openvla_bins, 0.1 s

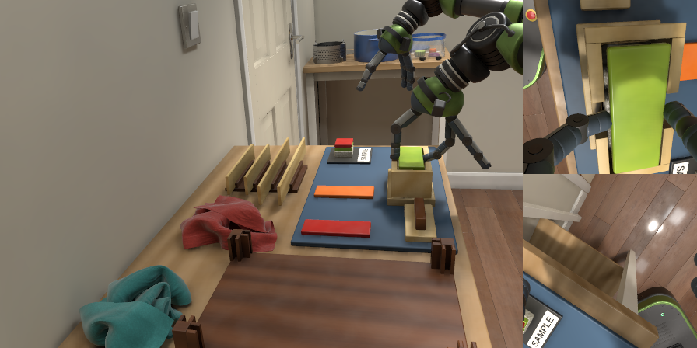R 324 -234 1277, -11 86 49, 92 -10 39, 126, tips 0 -75 146, 12 74 147, -12 74 147. L 307 -31 925, -9 92 39, -92 -22 32, 91, tips 0 52 146, 12 -106 126, -12 -4 143. Base. Camera 427, -9 -92 -37

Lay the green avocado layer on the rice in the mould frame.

128 128 128 128 128 128 255 128 128 128 128 128 128 128 128 128 129 131 129 128 128 128 153 128 128 128 128 128 128 128 128 128 128 128 128
